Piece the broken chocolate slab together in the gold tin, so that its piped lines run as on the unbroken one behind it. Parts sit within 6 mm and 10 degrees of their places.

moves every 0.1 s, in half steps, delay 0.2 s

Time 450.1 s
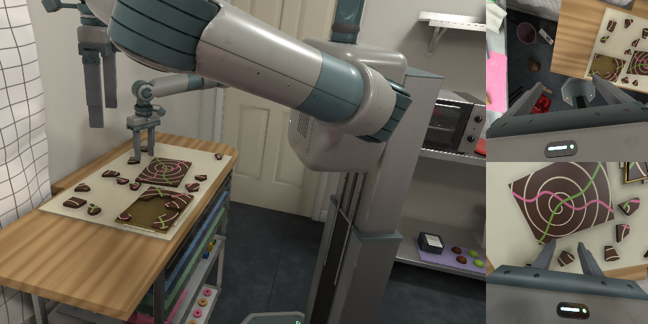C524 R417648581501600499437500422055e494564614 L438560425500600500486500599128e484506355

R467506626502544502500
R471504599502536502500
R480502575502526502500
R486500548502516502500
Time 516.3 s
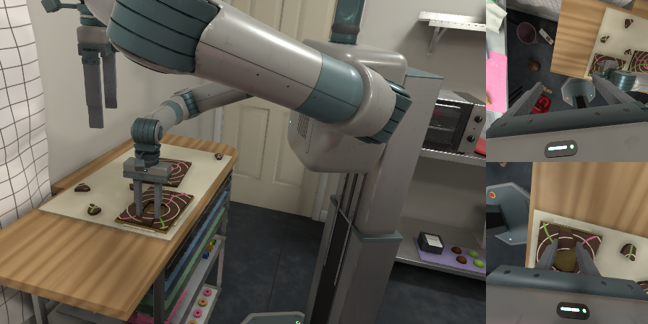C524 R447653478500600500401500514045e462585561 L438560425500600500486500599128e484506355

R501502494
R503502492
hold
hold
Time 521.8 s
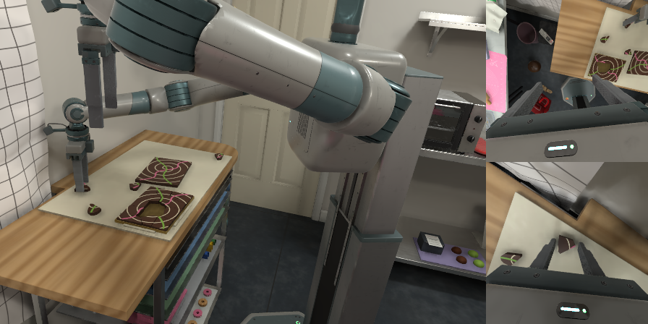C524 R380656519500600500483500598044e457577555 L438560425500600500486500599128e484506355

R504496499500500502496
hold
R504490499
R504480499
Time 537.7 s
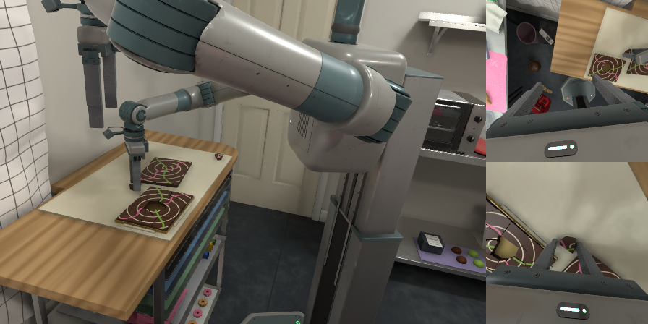C524 R423655527500600500458500591052e478581592 L438560425500600500486500599128e484506355

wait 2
R502494500500500500496
R502486500
R502476498
R504466497
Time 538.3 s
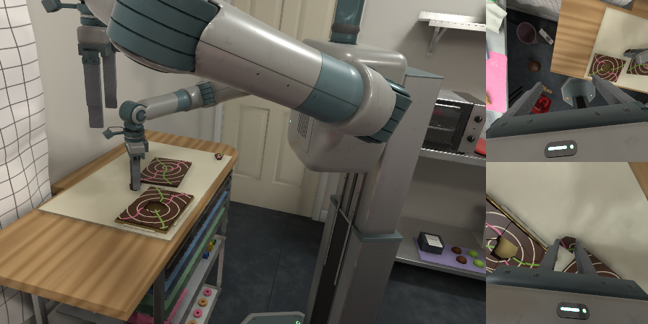C524 R423655527500600500457500591038e478581592 L438560425500600500486500599128e484506355

R509462491500486502500
R516464484500464500500e488480498
R526474470502436500500e485482494
R537484459500408500500e482486488
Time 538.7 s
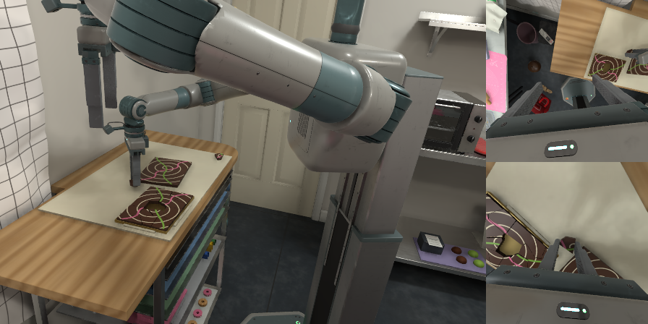C524 R424649526500600500450500586038e477578593 L438560425500600500486500599128e484506355

R545492447500388500500e484494484
R547496445500378500500e481494480
R549498445500376500500e479492477
R549498445500376498500
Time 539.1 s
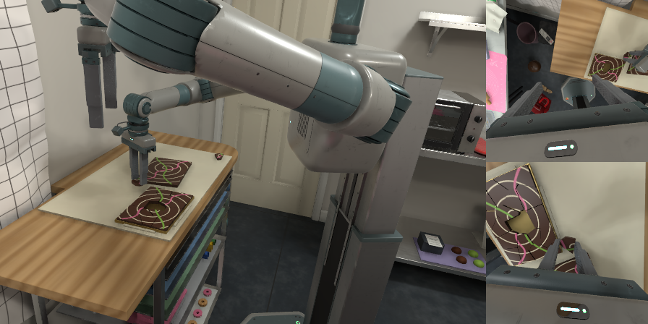C524 R431647518500600500408500539038e474576591 L438560425500600500486500599128e484506355

R549500445500374498500
R549502445500374500500
R549504445500376500500
R547504445500380500500
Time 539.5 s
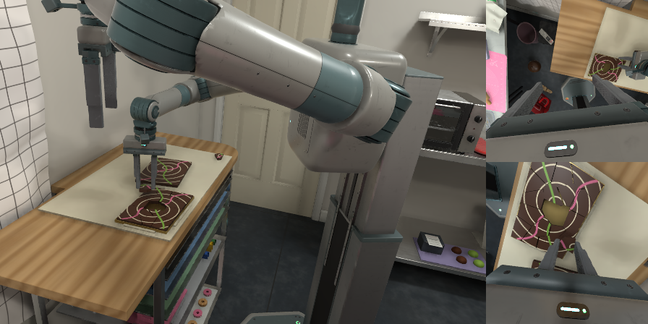C524 R439648508500600500408500462038e471574587 L438560425500600500486500599128e484506355

R544506450500388500500
R540506454498400500500
R534504465498418500500
R527502474500438500500
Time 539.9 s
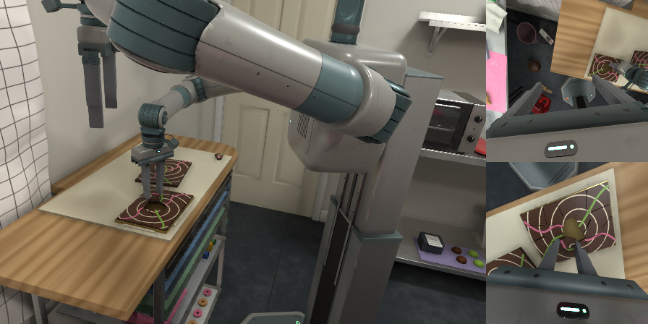C524 R447649499500600500455500411038e467574581 L438560425500600500486500599128e484506355

R516500484500458500500
R511500488500476498500
hold
R504498497500496500500
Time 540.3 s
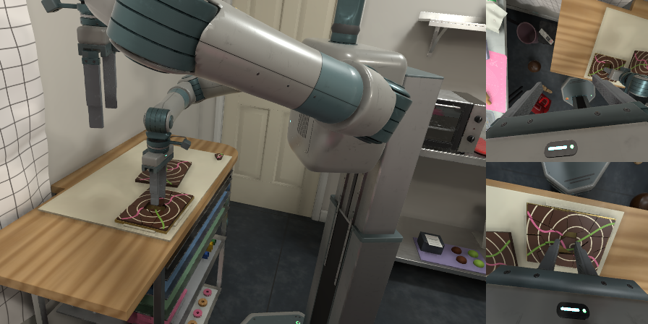C524 R450650496500600500484500401038e465574579 L438560425500600500486500599128e484506355

hold
hold
hold
hold
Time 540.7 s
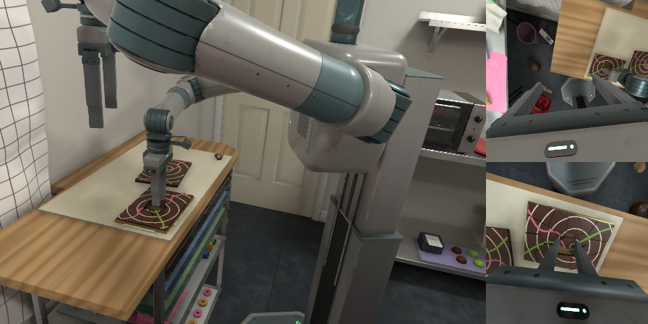C524 R451650495500600500487500401038e465574578 L438560425500600500486500599128e484506355

R500502500
R500506500500498500500
R500510500
R502512500
R502512500
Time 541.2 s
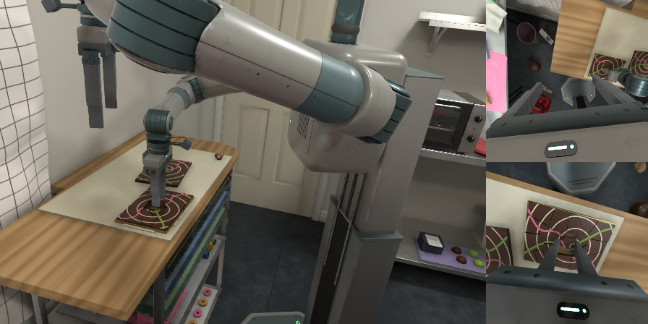C524 R450651495500600500488500401038e465574578 L438560425500600500486500599128e484506355

R504512499
R506508497
R508504497
R508502497
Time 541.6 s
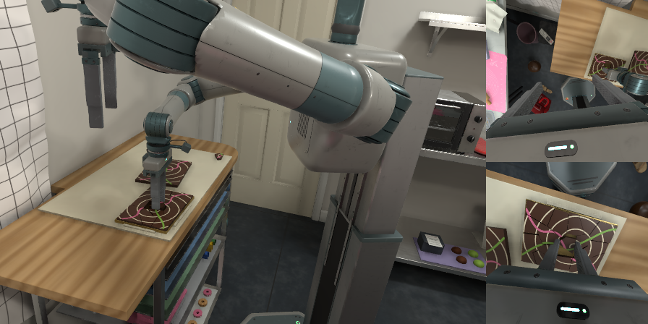C524 R451653495500600500488500401038e465576578 L438560425500600500486500599128e484506355

R508502497
R508500497
hold
R504498497
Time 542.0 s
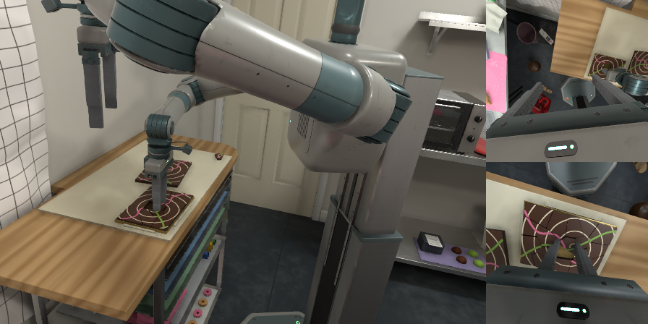C524 R452654494500600500488500401038e466576577 L438560425500600500486500599128e484506355

hold
hold
hold
R502498500500500502533
hold
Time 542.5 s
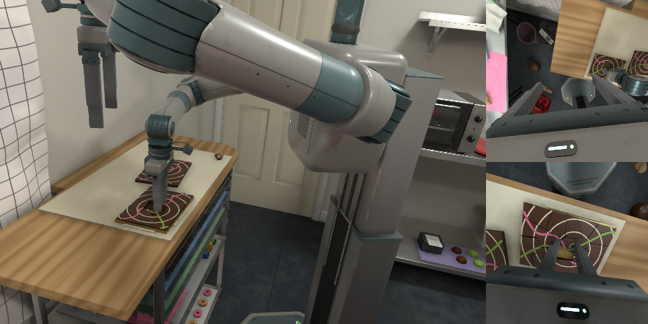C524 R452654494500600500488500401038e465576577 L438560425500600500486500599128e484506355

hold
hold
hold
hold
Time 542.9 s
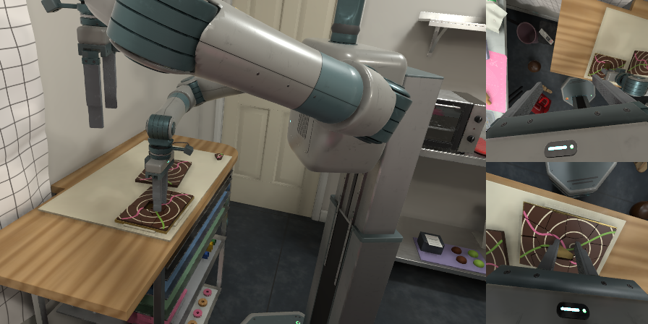C524 R452654494499600500488500401069e465576577 L438560425500600500486500599128e484506355

R502494502
R502484502
R506474511
R512466529
R524470561e524468559
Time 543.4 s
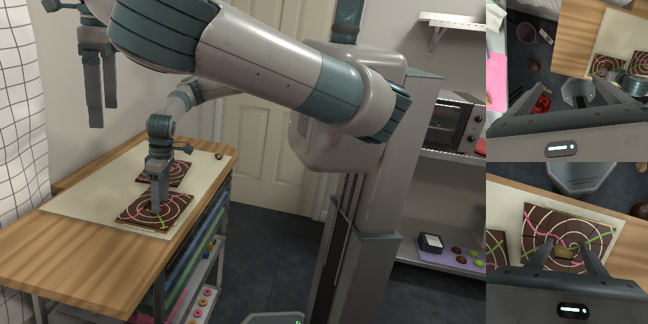C524 R452652494500600500488500401071e465575578 L438560425500600500486500599128e484506355

R536478602500502498500
R549488635500504498500
R555494652
R558498658500504500500
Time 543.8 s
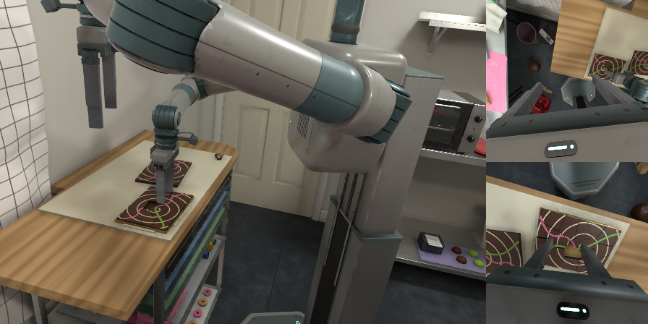C524 R456648507500600500487500401071e474569594 L438560425500600500486500599128e484506355

R556500660
R556498658502504500500
R556498658502504500500
R558498656502504500500
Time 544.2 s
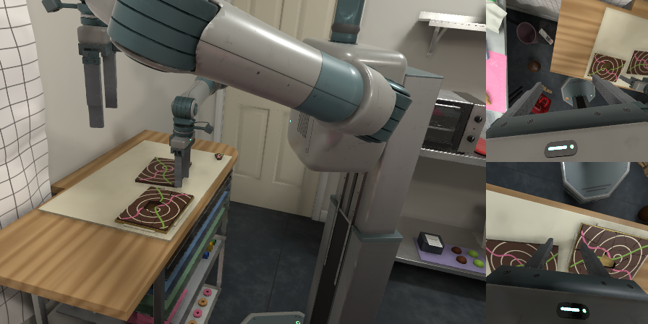C524 R467648540500600500485500401071e497560617 L438559425500600500486500599128e484506355

R558502658500504500500
R556504658500504500500
R556506658500504500500
R556504656502504500500
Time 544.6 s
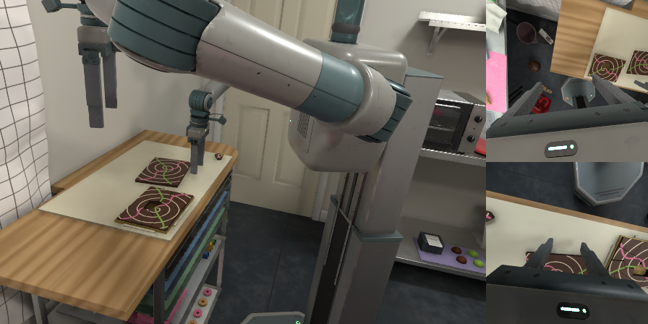C524 R476648565500600500483500402071e524547632 L438560425500600500486500599128e484506355

R555504652502504500500e609436517
R552504642502504500500
R543504625500504500500
R536504602
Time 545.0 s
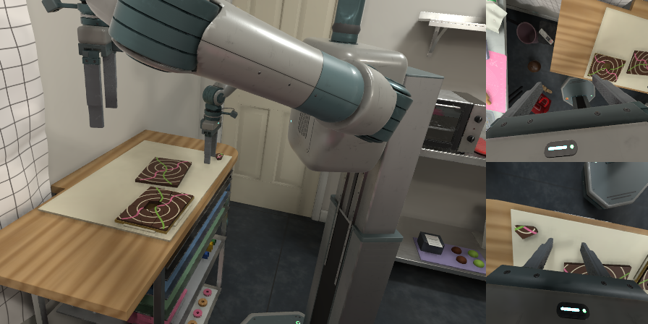C524 R487650597500600500480500402071e545534636 L438560425500600500485500599128e484506355

R529502577502502500500
R519500550
R512498527
R508498511
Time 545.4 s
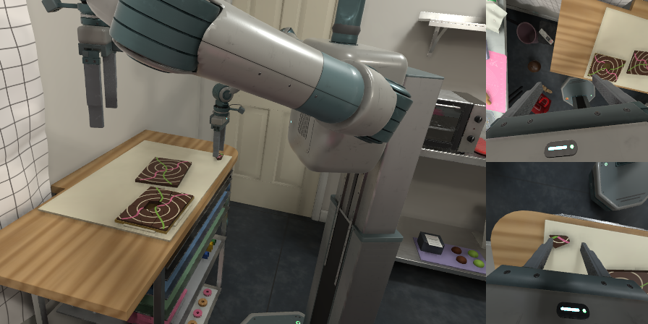C524 R492650611500600500479500402071e553528636 L438559425500600500486500599128e484506355

hold
R502498500
hold
hold
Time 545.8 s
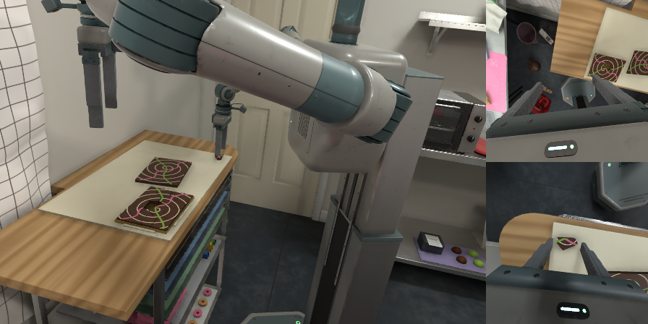C524 R493650614500600500478500402071e554527635 L438560425500600500486500599128e484506355

R502506498
R502516498
R502522498
R502520498
R504514499
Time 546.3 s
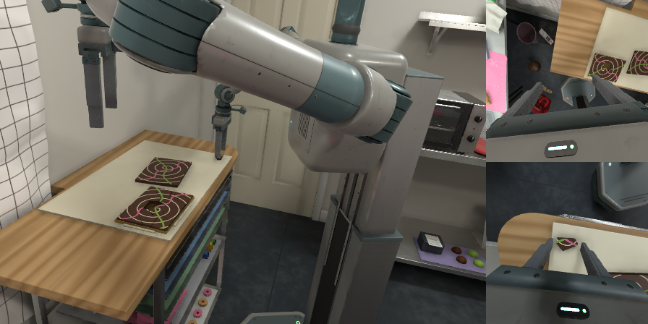C524 R492654614500600500478500402071e552529636 L438560425500600500486500599128e484506355

R504508499
hold
R502500498
hold
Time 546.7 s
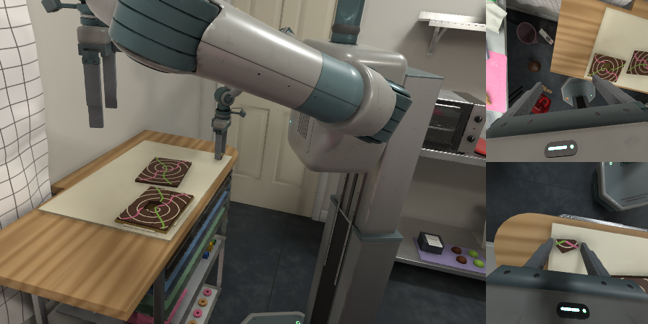C524 R493655614500600500478500402071e551529636 L438560425500600500486500599128e484506355

hold
R502498498500500500484
hold
hold
hold
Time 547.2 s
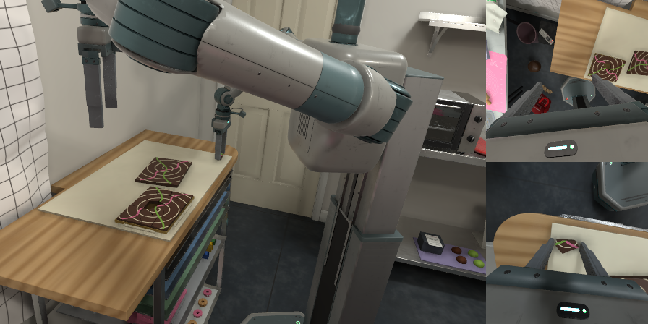C524 R493656614500600500478500402058e551530636 L438560425500600500486500599128e484506355

R502494500
R502486500500500500496
R502474498e514496500
R501462496e524494501
R495458480500502500500e514496500
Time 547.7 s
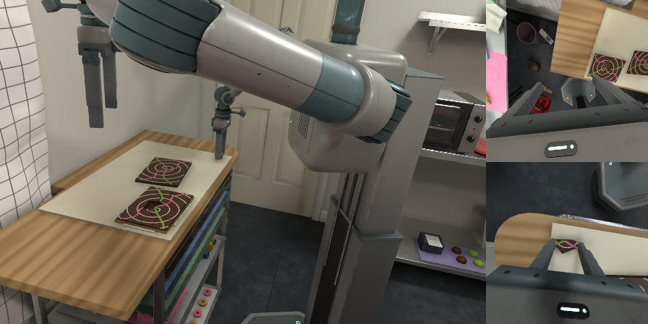C524 R493654614500600500478500402058e552529636 L438560425500600500486500599128e484506355

R486462455500506500500e494502501
R471472417500510500500e468522502
R454484383500514500500
R445492360500516500500
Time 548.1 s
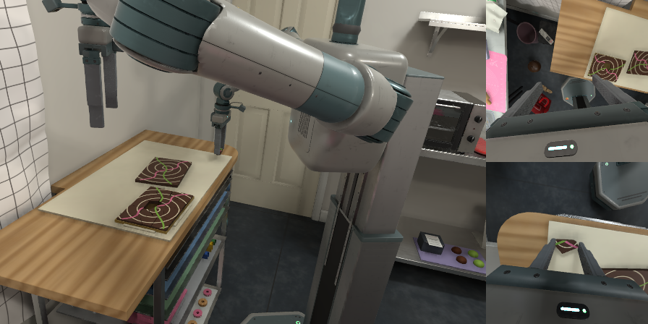C524 R490647607500600500475500403058e552529636 L438559425500600500486500599128e484506355

R441498351500518500500
R441498347500520500500
R442498344498520500500
R442498344498520502500
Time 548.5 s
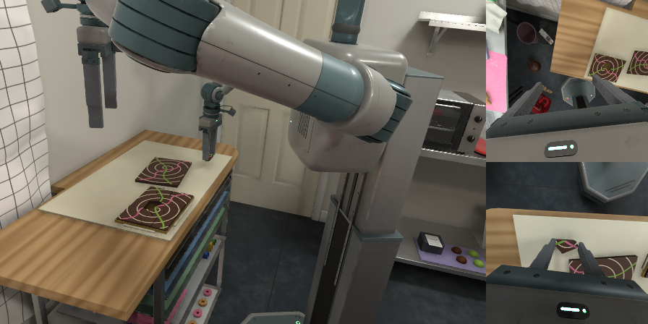C524 R478647578500600501463501407058e533541634 L438560425500600500486500599128e484506355

R440498345498518502500
R441500347500518502500e351572425
R441500347500518500500
R441502347500520500500
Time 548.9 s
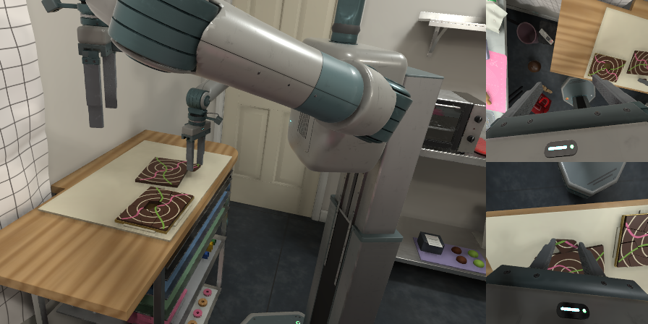C524 R468647553500600500454500411058e508555624 L438560425500600500486500599128e484506355

R442504344498520500500
R443506346498520502500
R443506350500518502500
R449506362500516502500
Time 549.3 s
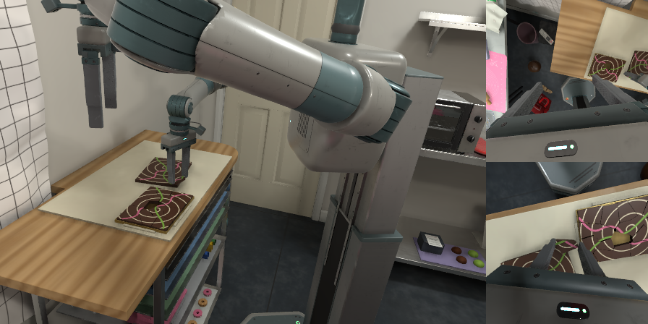C524 R456648522500600500442500419058e483567605 L438560425500600500486500599128e484506355

R455504377500514500500e420528386
R462502400498512502500
R472500425498510502500
R483500450
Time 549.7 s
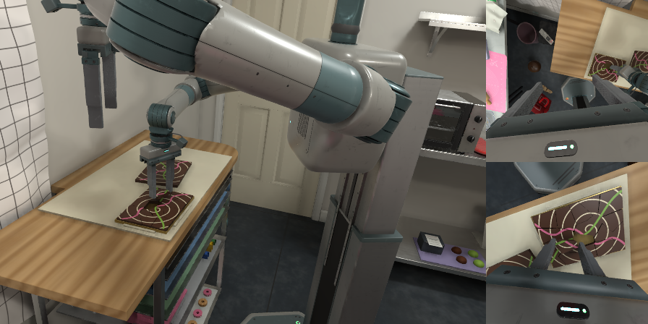C524 R447649501500600500435500424058e468573584 L438560425500600500486500599128e484506355

R490500473
R496498488500502500500
R499498496
hold
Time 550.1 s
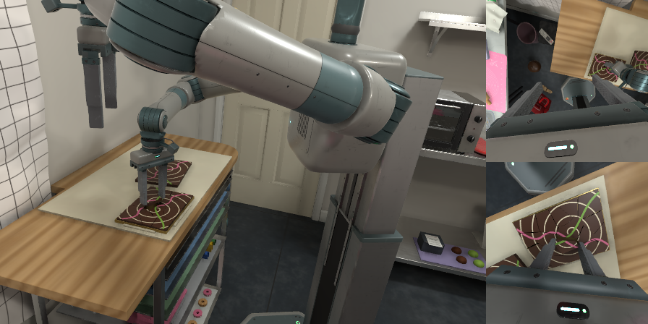C524 R445650496500600500433500426058e465574578 L438560425500600500486500599128e484506355

hold
R502502500
R502506500500502500500
R502510500
R502512500
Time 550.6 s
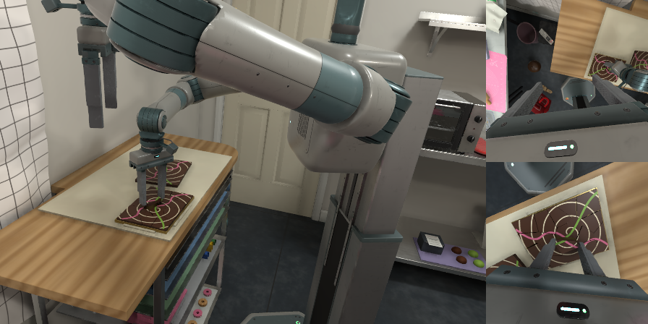C524 R445650496500600500433500426058e465574578 L438560425500600500486500599128e484506355

R502512500
R502512500
R502508500
R502506500
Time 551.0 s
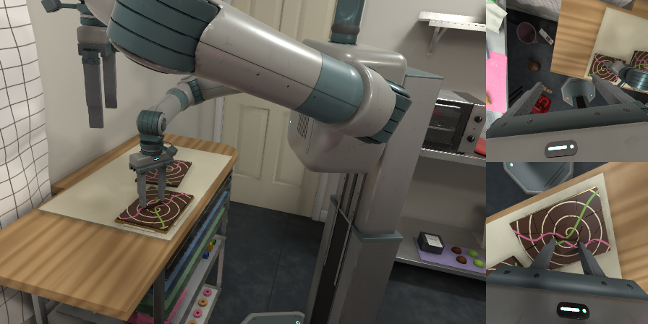C524 R445652496500600500432500426058e465576578 L438560425500600500486500599128e484506355

R500502500
hold
hold
R502498500
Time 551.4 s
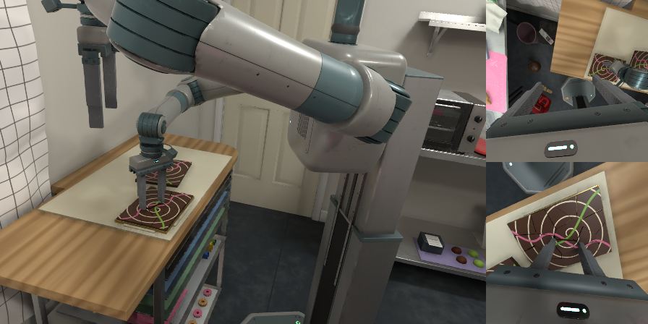C524 R445654496500600500432500426058e465576577 L438560425500600500486500599128e484506355

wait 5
R502498502
hold
hold
hold
R502498500500500500540
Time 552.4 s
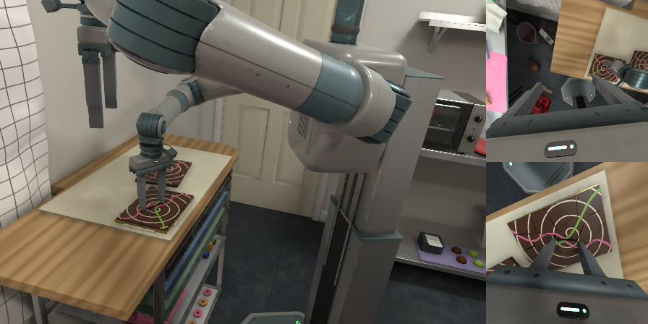C524 R445654496500600500432500426058e466576578 L438560425500600500486500599128e484506355

R502498500500500500540
R502498500500500500530
hold
R502494500
R502476500
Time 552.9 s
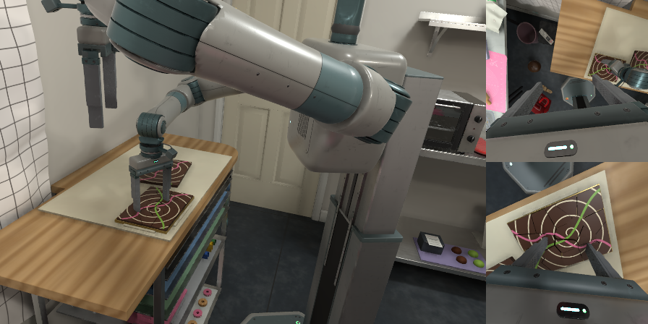C524 R445654496500600500432500426099e466576578 L438560425500600500486500599128e484506355

R510448501
R544402512
R580366521
R589360528
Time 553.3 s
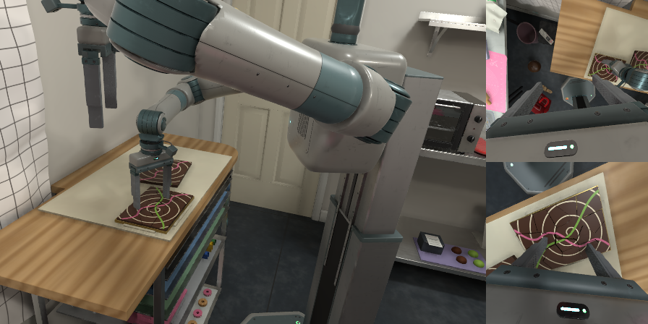C524 R447645496500600500432500426099e465572579 L438560425500600500486500599128e484506355

R576380524
R549420516
R523454505
R508480501
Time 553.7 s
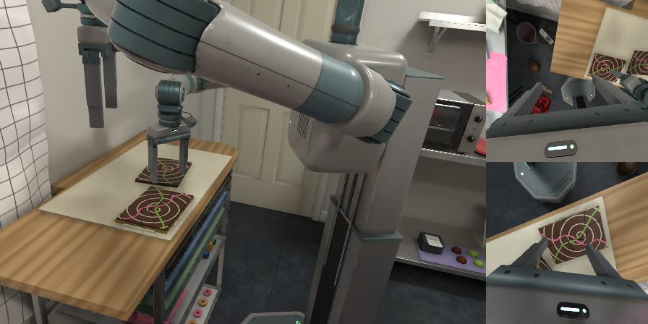C524 R460625500499600499432499426099e465563585 L438559425500600500486500599128e484506355

hold
hold
hold
hold
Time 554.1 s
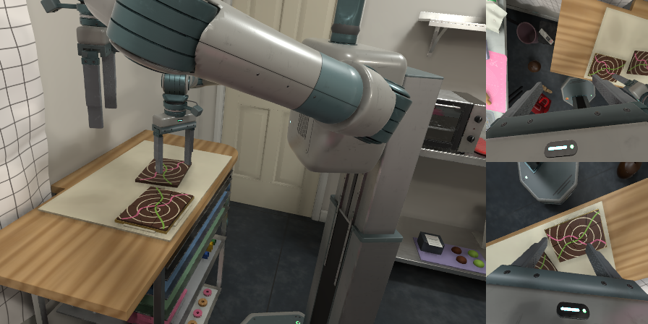C524 R461621501500600500432500426099e465561585 L438560425500600500486500599128e484506355

hold
hold
hold
hold
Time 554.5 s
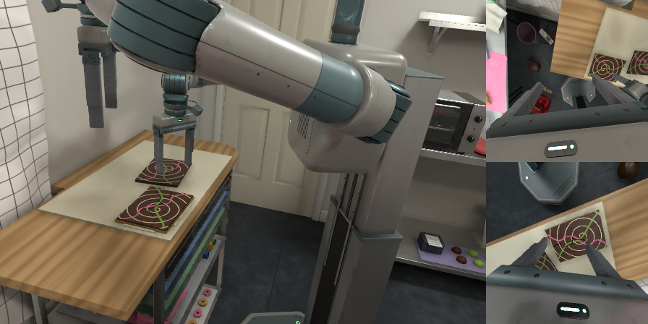C524 R461621501500600500432500426099e465561585 L438560425500600500486500599128e484506355

hold
hold
hold
hold
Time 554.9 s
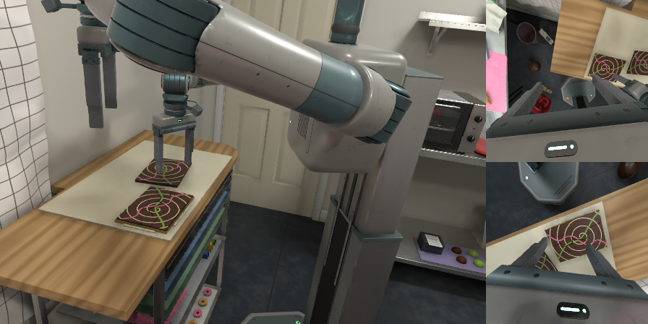C524 R461621501500600500432500426099e465561585 L438560425500600500486500599128e484506355

hold
hold
hold
hold
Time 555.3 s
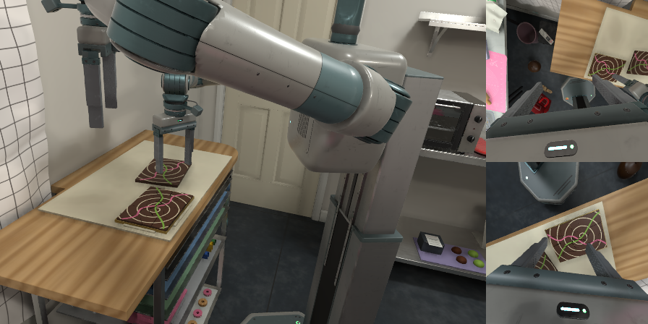C524 R461621501500600500432500426099e465561585 L438560425500600500486500599128e484506355

done
